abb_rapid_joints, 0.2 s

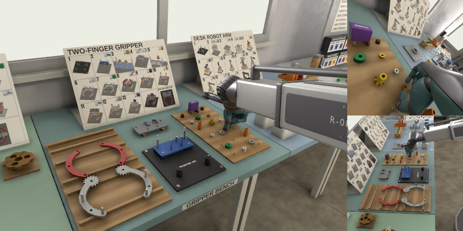R joints 13 74 157 -34 -52 64, 711 -229 2, 0 1 -100, 48 -88 -1, 7, tips 18 29 104, 18 67 106, 7 36 85, -8 31 78, -18 32 70. Torso joints 637. Base. Camera 83 401 510, 75 -45 -48, -49 -87 5
MoveAbsJ [13.2,73.7,156.8,-34.0,-52.4,64.1], vmax, fine, tool0;
g_MoveTo 7.3;
Set_thumb [17.7,28.8,104.3];
Set_index [17.9,66.8,105.6];
Set_middle [6.7,35.5,85.2];
Set_ring [-8.5,31.2,77.9];
Set_little [-18.3,32.2,70.0];
Set_torso [637.3];
Set_base [0.0,0.0,0.0];

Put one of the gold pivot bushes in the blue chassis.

MoveAbsJ [13.3,73.5,156.6,-34.0,-52.2,64.1], vmax, fine, tool0;
g_MoveTo 7.2;
Set_thumb [17.7,29.3,104.8];
Set_middle [6.2,36.0,86.4];
Set_ring [-9.1,31.1,76.8];
Set_little [-18.1,32.5,70.9];
Set_base [0.1,-0.1,0.0];
